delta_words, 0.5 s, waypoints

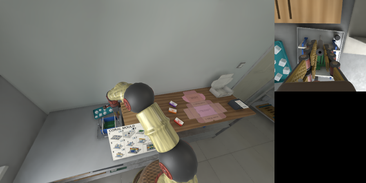R -184 792 492, 1 100 0, 36 0 -93, 15. Base. Camera 1833, 0 69 72, 100 0 0

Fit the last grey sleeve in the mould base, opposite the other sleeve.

R left 2 down 4 near 3 tipaway 0 close 5 B500500500
